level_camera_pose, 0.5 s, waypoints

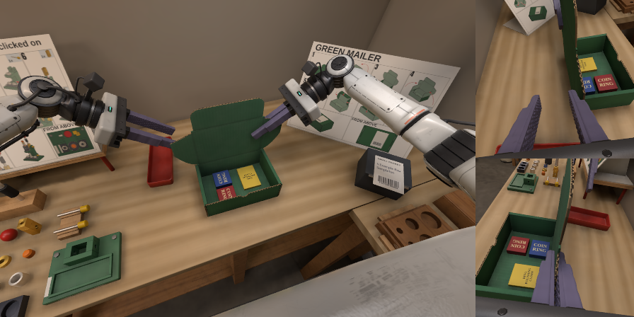R 52 404 424, -78 58 -24, -30 -2 95, 3. L -183 392 395, 73 64 24, 30 1 -95, 44. Base. Head -17 51. Camera 553, 0 77 63, 100 0 0
R513601356422558476470498595003 L454598349573564524530501405044 B500500500 E500500

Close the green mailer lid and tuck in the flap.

R513601356422558476470498595000 L459598342574563525531502405044
